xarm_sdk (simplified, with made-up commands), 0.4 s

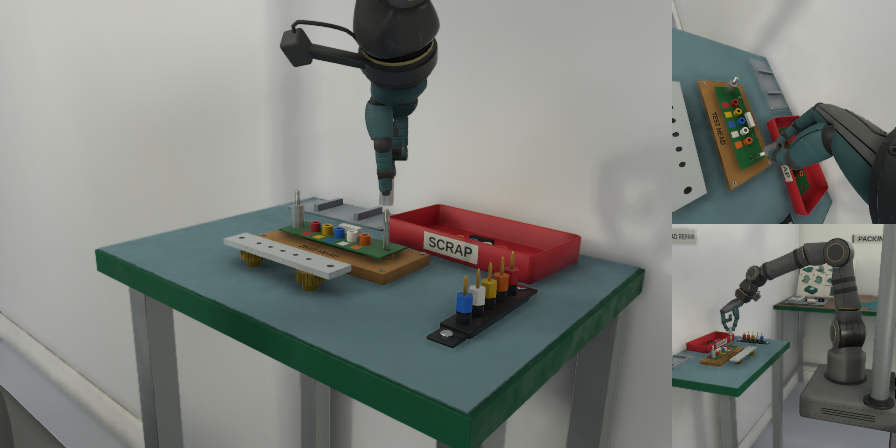R 492 19 91, 0 -1 -100, 87 50 0, 2, tips 13 29 104, 13 50 105, 5 38 53. Base. Camera 39 -319 206, 72 64 -27, 67 -74 0
arm.set_servo_cartesian([492.0, 18.8, 91.5, -179.8, 0.3, 119.8])
arm.set_gripper_position(19)
arm.move_thumb(13.3, 29.2, 104.5)
arm.move_index(13.1, 49.7, 105.3)
arm.move_middle(5.5, 37.6, 53.2)
base.move(0.0, 0.0, 0.0)

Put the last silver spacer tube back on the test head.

arm.set_servo_cartesian([491.4, 16.7, 86.0, -181.3, 0.7, 119.8])
arm.set_gripper_position(0)
arm.move_thumb(13.8, 39.4, 101.3)
arm.move_index(15.1, 39.7, 102.0)
arm.move_middle(5.4, 37.6, 53.2)
base.move(0.1, -0.1, 0.0)
